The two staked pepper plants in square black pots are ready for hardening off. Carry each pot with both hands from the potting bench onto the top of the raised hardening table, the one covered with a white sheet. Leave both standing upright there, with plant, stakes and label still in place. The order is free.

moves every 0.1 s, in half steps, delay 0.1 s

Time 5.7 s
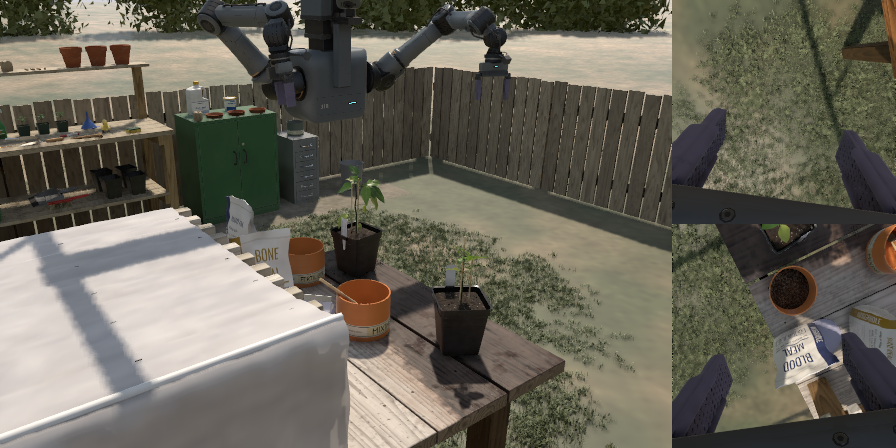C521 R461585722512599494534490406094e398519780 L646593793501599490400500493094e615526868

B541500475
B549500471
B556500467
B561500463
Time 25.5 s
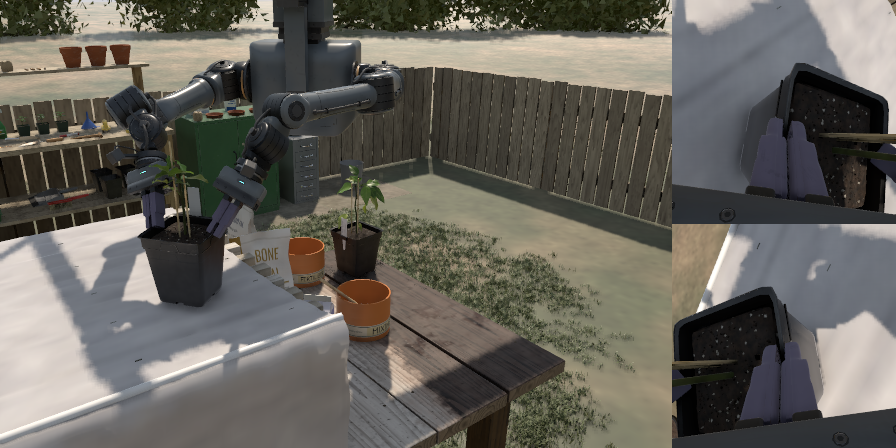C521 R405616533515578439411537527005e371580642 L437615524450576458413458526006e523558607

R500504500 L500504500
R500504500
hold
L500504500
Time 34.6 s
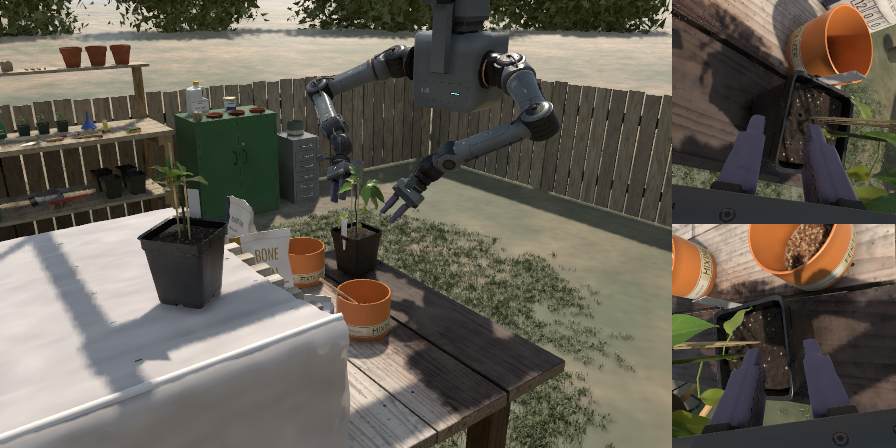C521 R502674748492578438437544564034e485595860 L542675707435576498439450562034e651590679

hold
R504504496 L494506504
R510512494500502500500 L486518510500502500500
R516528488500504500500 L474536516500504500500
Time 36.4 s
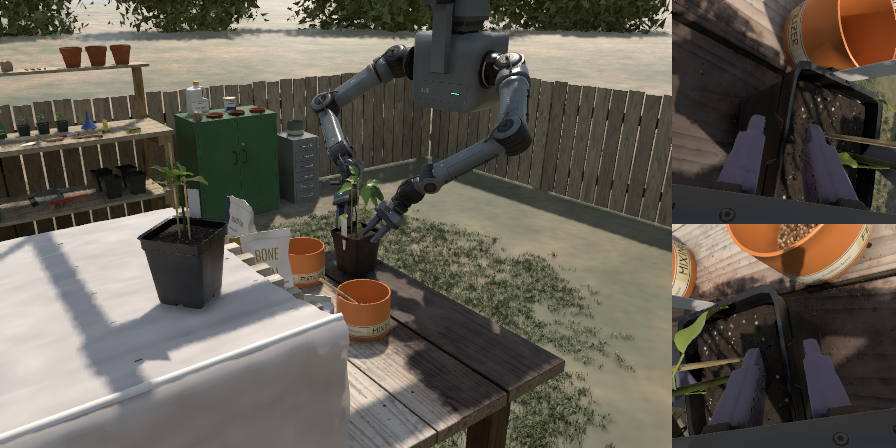C521 R506695736488579440441543568034e491608845 L528695712435576501443450565034e634603686

hold
hold
hold
hold
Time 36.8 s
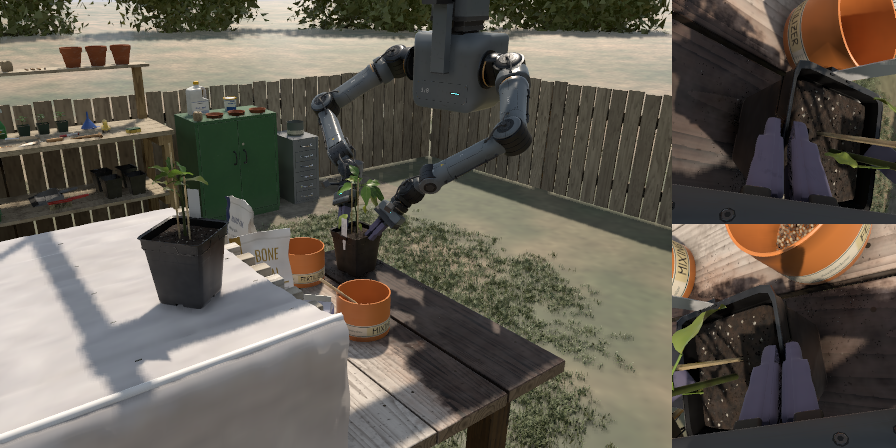C521 R506695737488579440440543568006e491608845 L528695712435576501443450565008e634603686

hold
R502490498498500498500 L500490500
R500474498 L500474500e502484492
R498444496 L496444498e508468484
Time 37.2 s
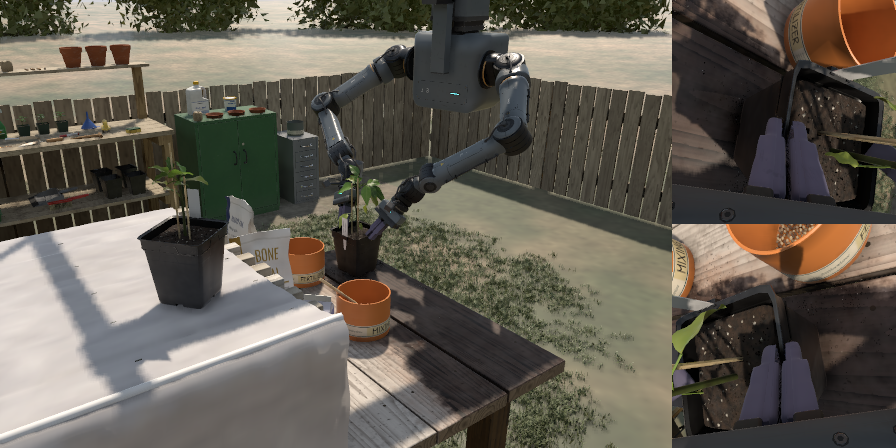C521 R507694737489580441440542568006e490607845 L529694712436577501442451566007e634601686

R494410496 L494410496e516454476
R496392494 L494392496
R494386492 L494386494502498504500
R494384492 L494386494
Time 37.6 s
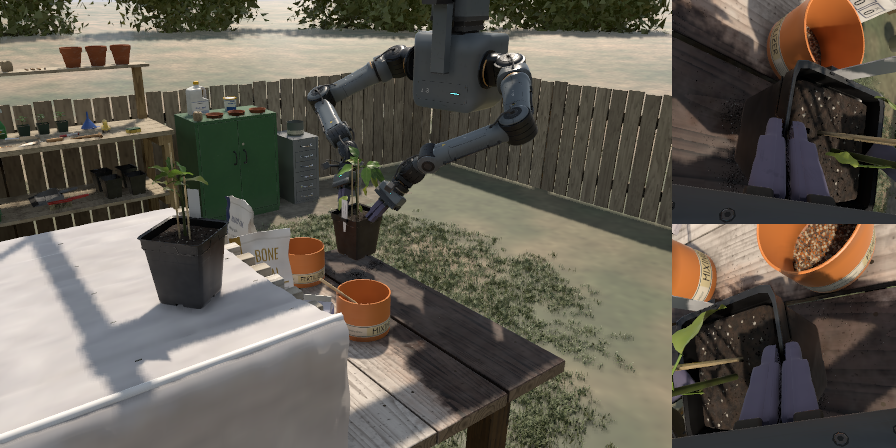C521 R506673736489580441440542568006e486598847 L528673712436577500442451565007e637591681

R492384492496500498500e480448498 L494386492
R490386488496498498500e482446492 L492386490502498502500
R488386484e486452488 L490386486
R484388482e486448486 L488388482502498502500
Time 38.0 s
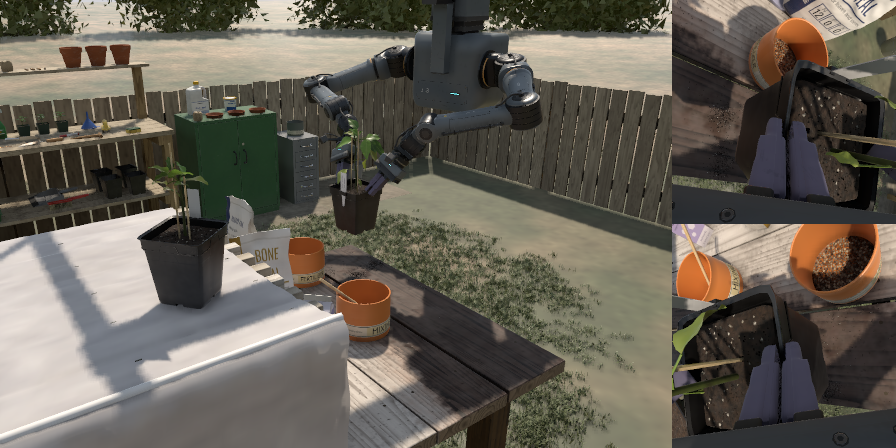C521 R504648734490580440439543567006e482587845 L527649710436577500442451565007e638579677

R482390478496500500500 L486386480502496504500
R478390472498498500500 L482388474
R475394466 L478392468500498502500e494444496
R469398460 L471398460500498502500e488444498
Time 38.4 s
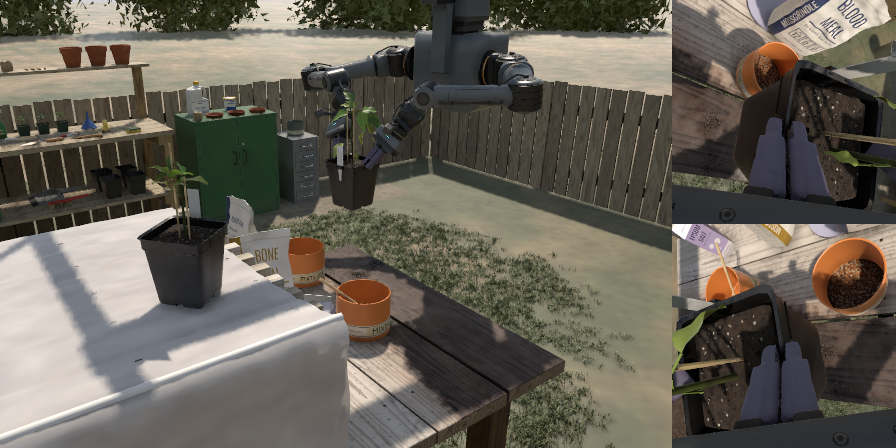C521 R500626729491580440438542566006e480576838 L523625705436577499441451564007e636567676

R461404453496500500500 L467404454500496504500e490454502
R455416443496498500500 L461416445e482462504
R449428433 L453428435502496502500e478464506
R449446435 L453446435
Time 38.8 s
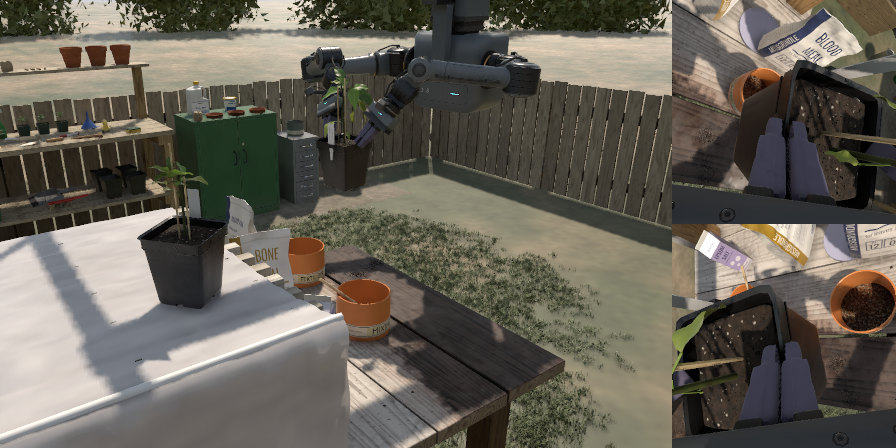C521 R491608717492579440437542565006e481566828 L514607693435576498439451563007e631557678

R459468447498500500500 L463468447
R471482464 L475484466
L488492484
hold
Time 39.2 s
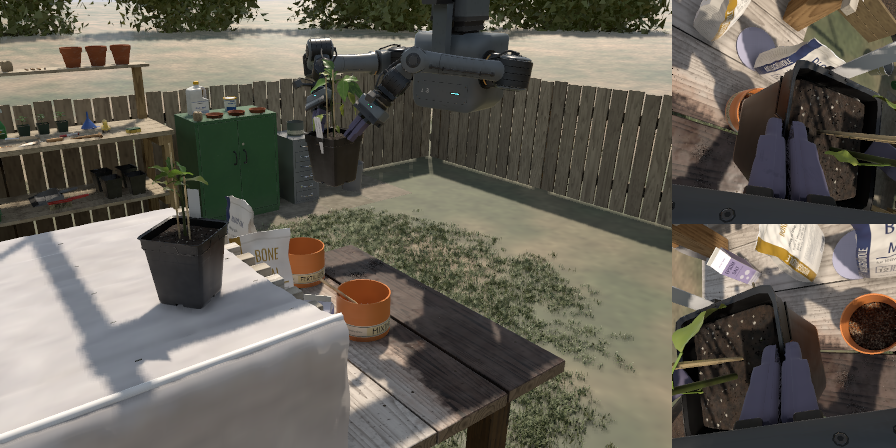C521 R485603709492580440436542565006e482563821 L509603685435576497439451562007e627555679

R498498500
hold
B502500500
B506499500
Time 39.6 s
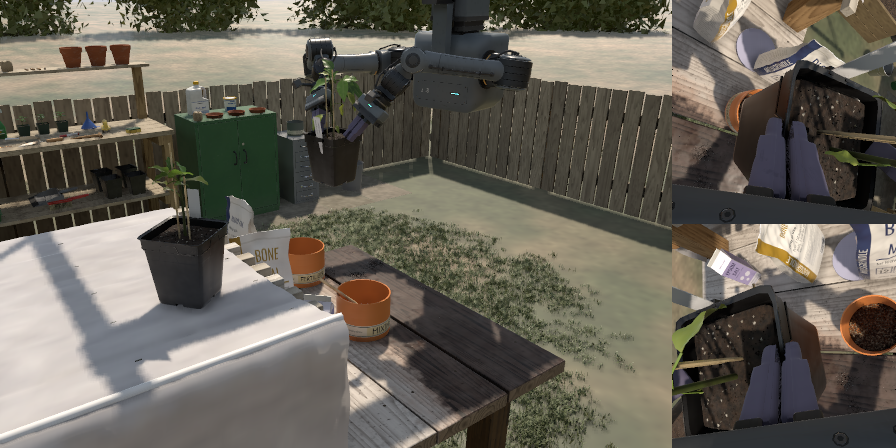C521 R485603709492579440436542565006e482563821 L509603685435576497439451562007e627555679

B513498500
L500496498 B520496501
B527495501
B534494501
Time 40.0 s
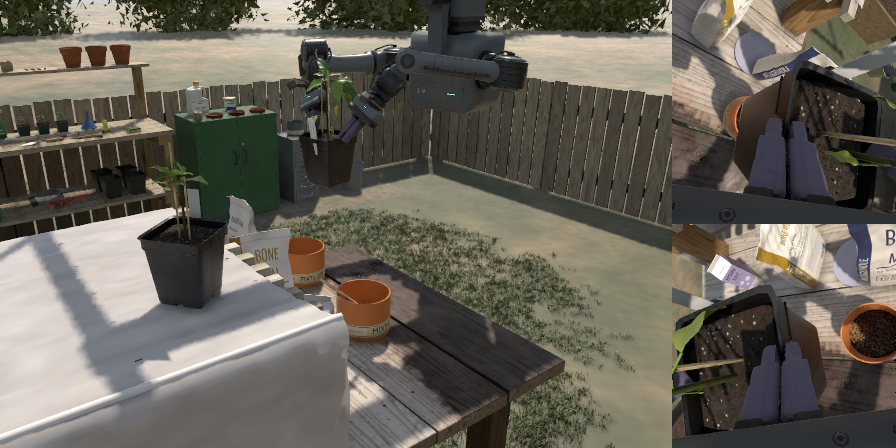C521 R479604704492580440436542565006e475563816 L502603681435576497439451562007e620555674

B540494501
B545493501
B550491501
B555490502
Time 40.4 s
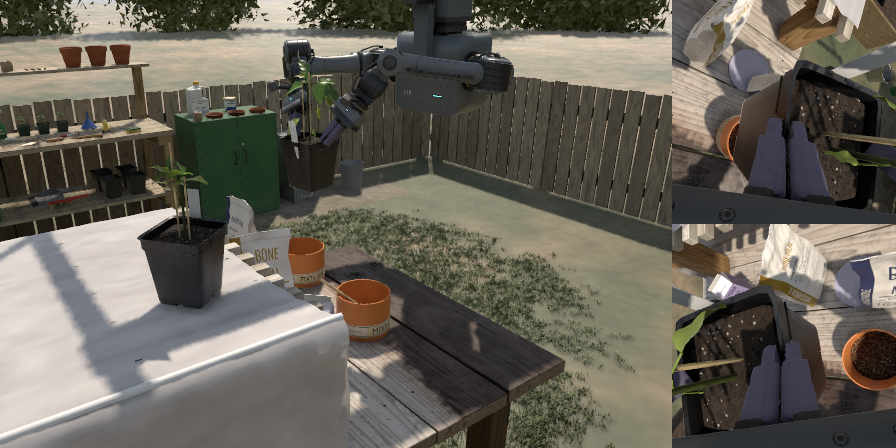C521 R463604692492580440436542564006e459563804 L486603669435576497439451562007e604555663

B559490502
B562490502
B565489502
B568488502
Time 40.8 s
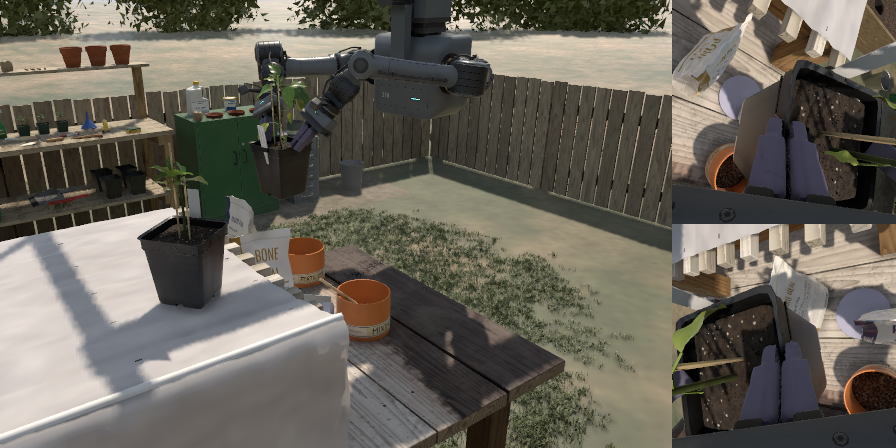C521 R444604677492579440436542564006e443563792 L468603654435576496438451561007e589555651

B569488502
B570488502
B571488502
B570488502
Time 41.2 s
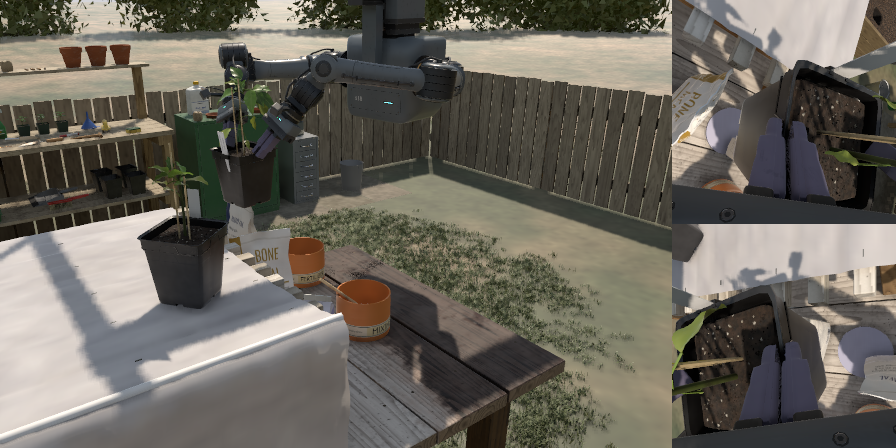C521 R416604656493579440435542564006e411563769 L440603633435576496438451561007e558555629

B569489502
B567489502
B565489501
B562489501
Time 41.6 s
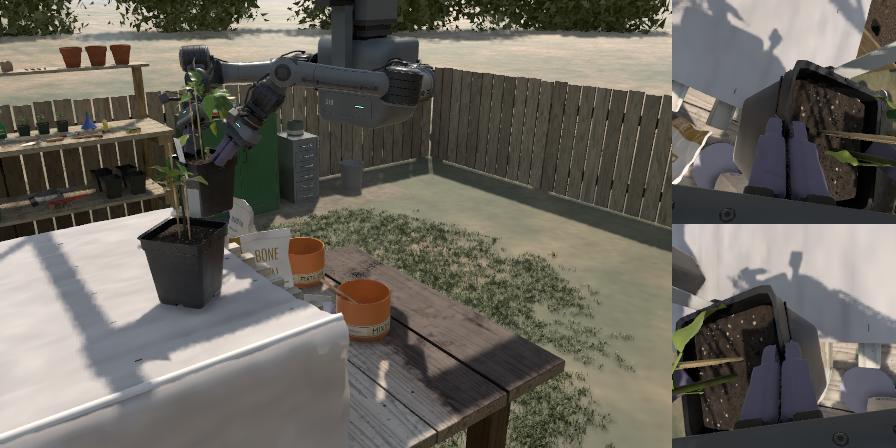C521 R392603637493579440435542563006e387563750 L416603615435576496438451561007e534555611

B558490502
B554491502
B549492501
B544493501
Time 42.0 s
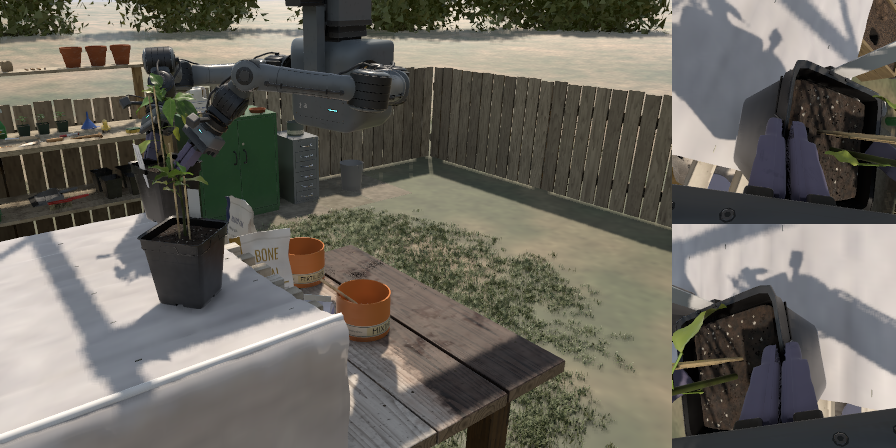C521 R373603622493579440435542563006e367563735 L397603600435576495437451560007e515555596

B538494501
B532494501
B526495501
B519497501
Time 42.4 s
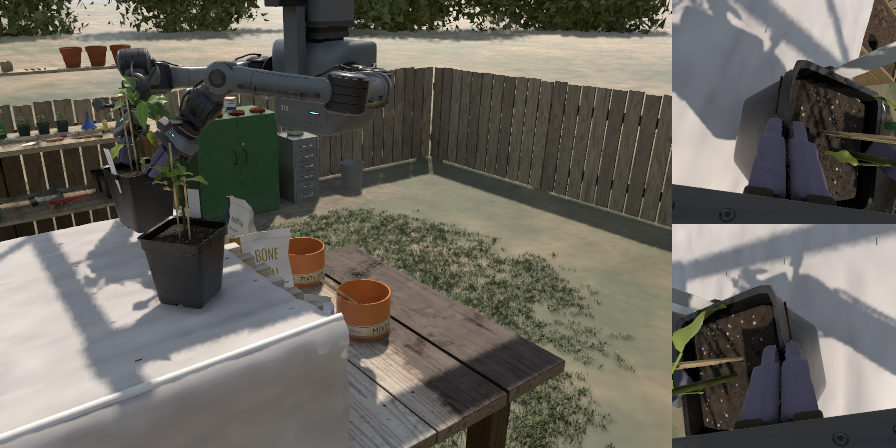C521 R362603614493579440434542563006e357563727 L386603592435576495437451560007e506555589

B512498500
B506499500
hold
hold
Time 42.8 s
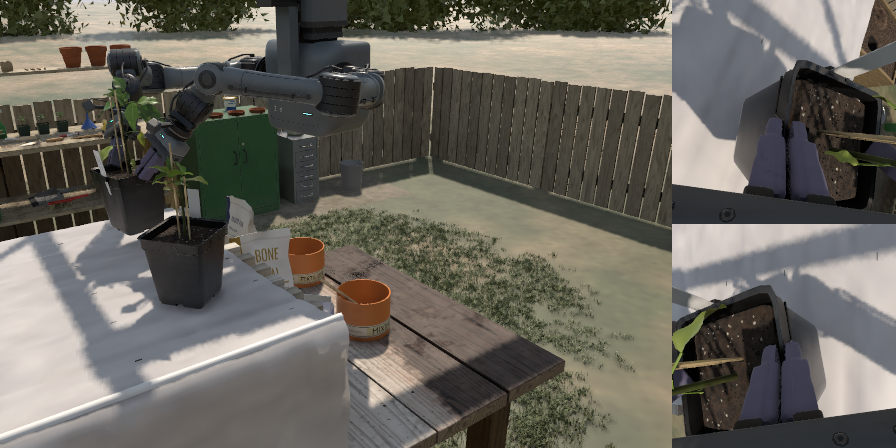C521 R358603611493579440434542563006e352563724 L382603589435576495437451560007e501555586

hold
hold
R502516496500500500500 L502516494500500500500
R504538492 L506538490
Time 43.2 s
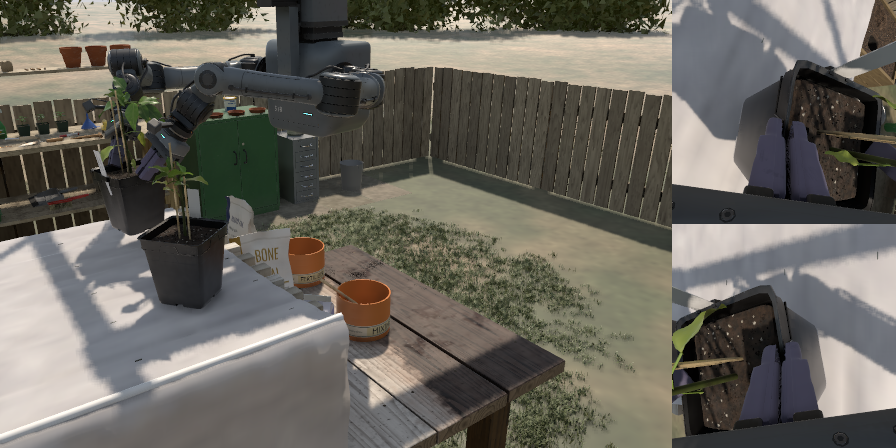C521 R358604611493579440434542563006e352563724 L383604589435576495437451560007e501555586

R506548492 L506546492
R504540496 L504540496
R500530498 L502530498
R500520500 L500522498
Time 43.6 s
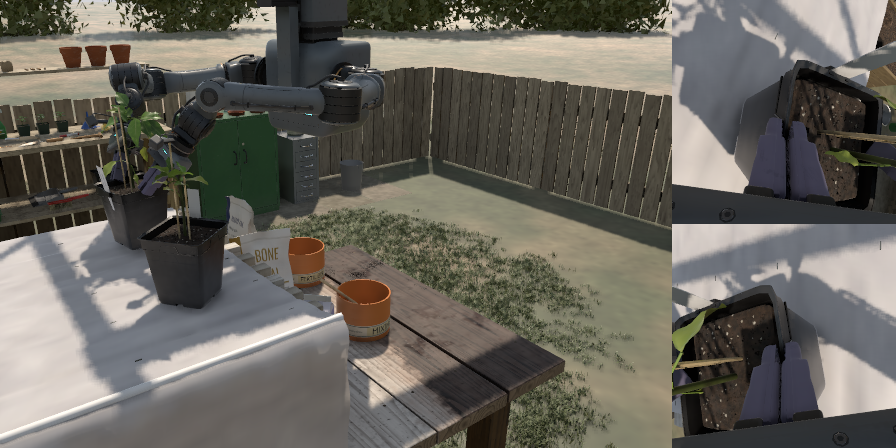C521 R359614610493580440434541563006e352568723 L383613587436577495437452561007e502559585

R498512500 L500512498
R498506500 L500506500
R500504500
hold
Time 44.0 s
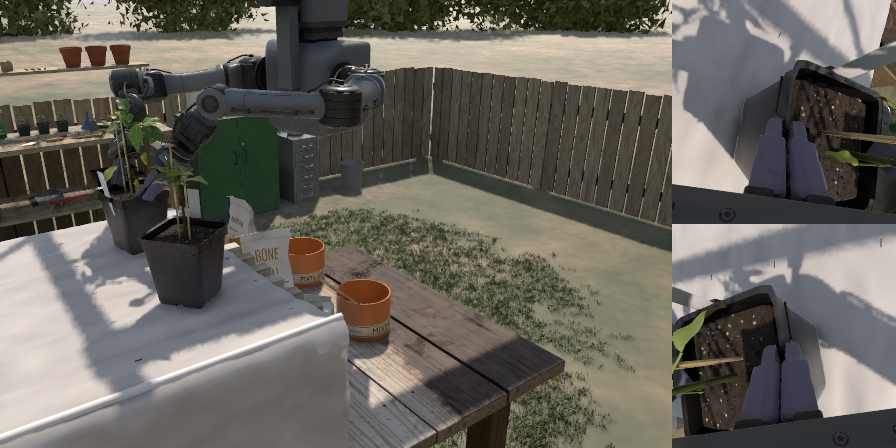C521 R359616609493580440434541562006e352569723 L383616587436576494437451561007e502561585

hold
R500506500500500498528 L500506500502500500527
hold
hold
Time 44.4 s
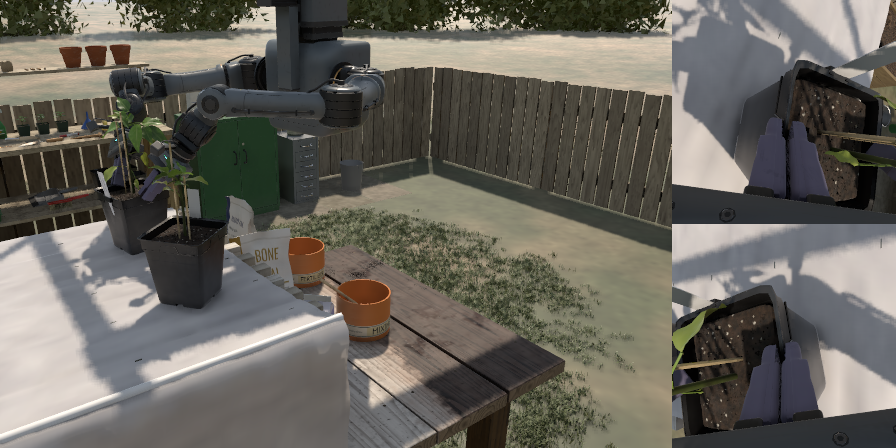C521 R359616609493579440434541562006e352570723 L383616587435576494437451561007e502561585

hold
hold
hold
hold
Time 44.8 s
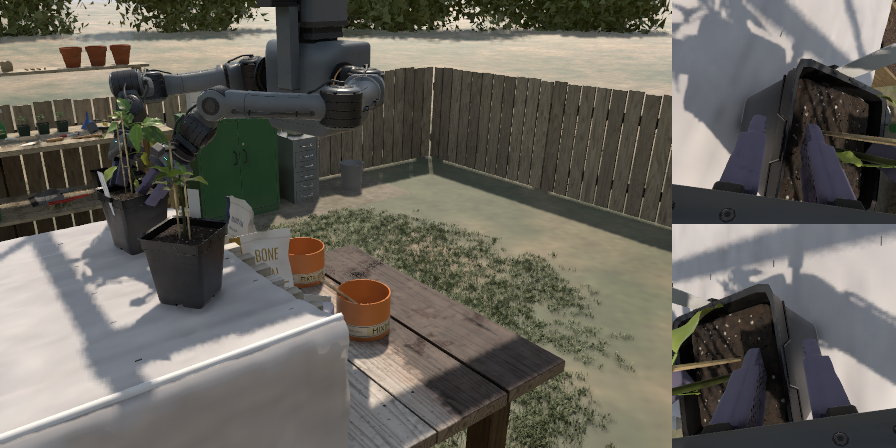C521 R359617609493579440434542562034e352570723 L383617587436576495437451560034e502562585

hold
R500498502 L502496500
R500488508 L510486500
R500472518 L520474500
R505454536 L538456505
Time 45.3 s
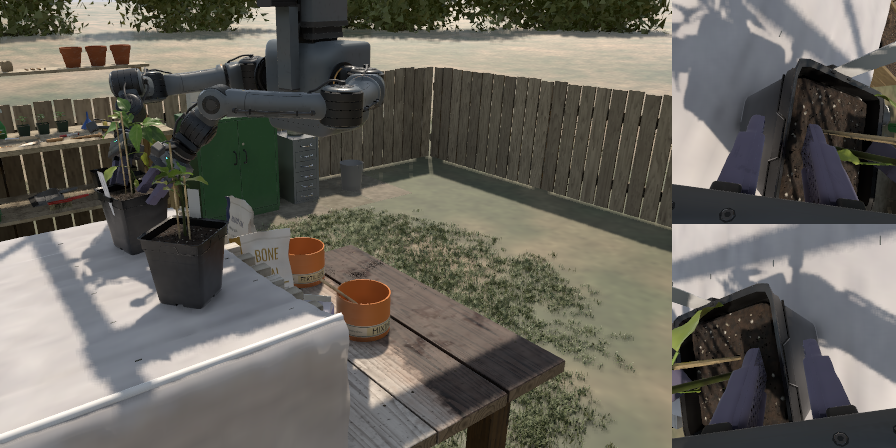C521 R359616610493580440434542563034e352570724 L384615587435576495437451560034e503561585

R511442554 L554444511
R519444564 L562444521
R527450568e487458554 L566450531e530488500
R537460571e489454556 L569458541e556476499
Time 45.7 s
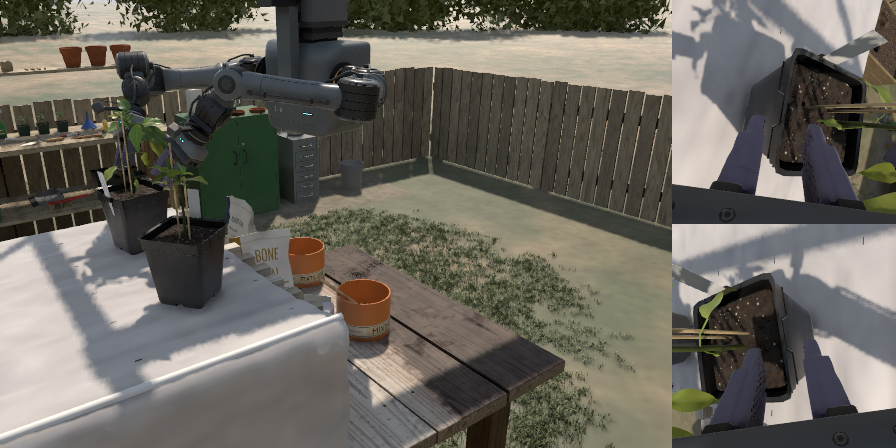C521 R362603623493579439434542562034e349562735 L397603590435576495437451560034e515557583

R541468573e493454558 L569468549e560472501
R551480573e495464554 L569478555e554484503
R551484569e499460552 L563482557
R543494555e501472538 L551490547
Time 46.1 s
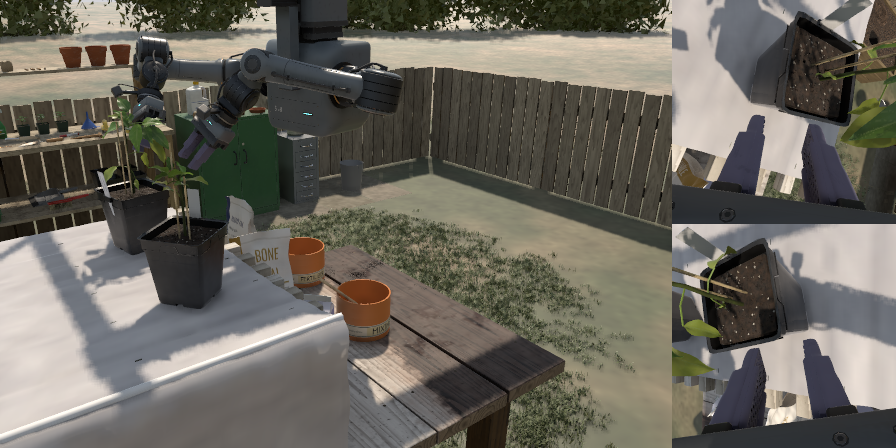C521 R372597639493579439434542562034e348554747 L411596602435576495437451560034e527552584

R533496540 L535496535
R518498520 L518498520
hold
hold
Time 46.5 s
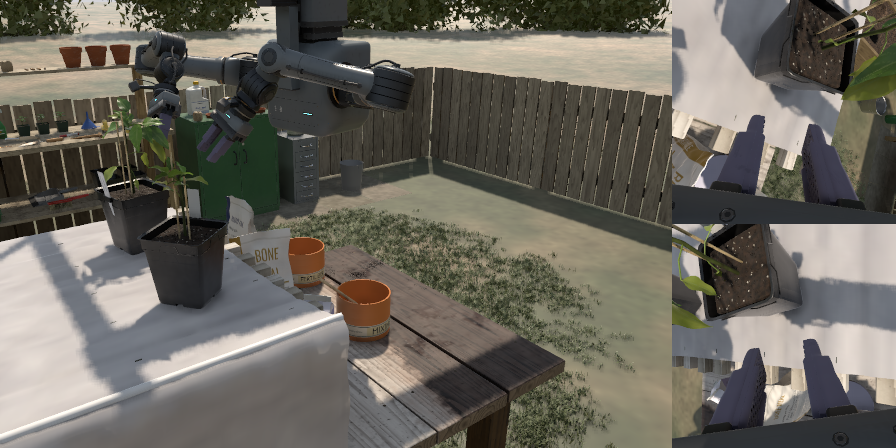C521 R378596646493579439434542562034e348552751 L418596608435576495437451560034e530552584

hold
hold
hold
hold
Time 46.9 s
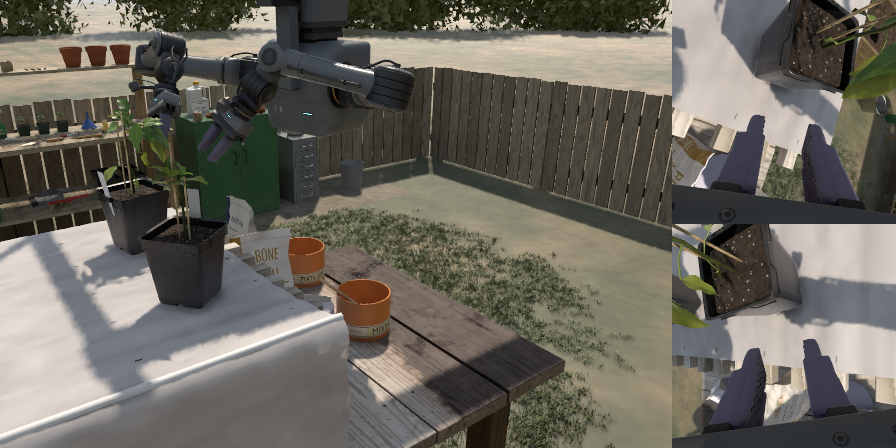C521 R378596646493579440434542562034e348552750 L418595608435576495437451560034e530552584

hold
hold
hold
hold
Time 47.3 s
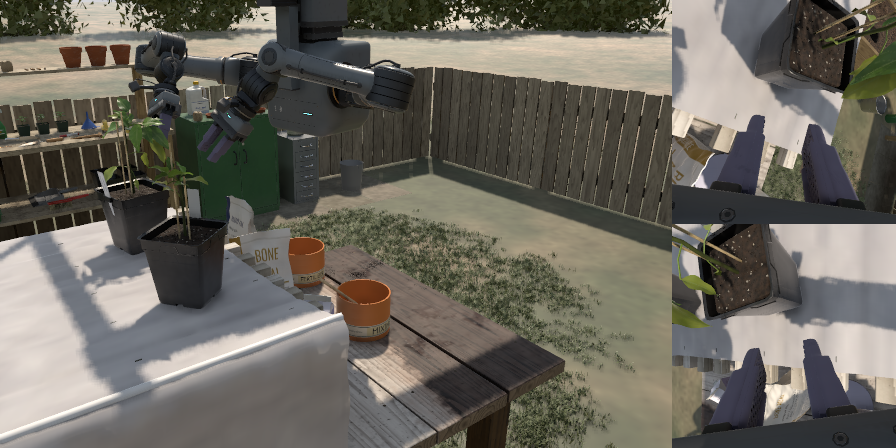C521 R378596646493580440434542562034e348552750 L418595608436576495437451560034e530552584

done
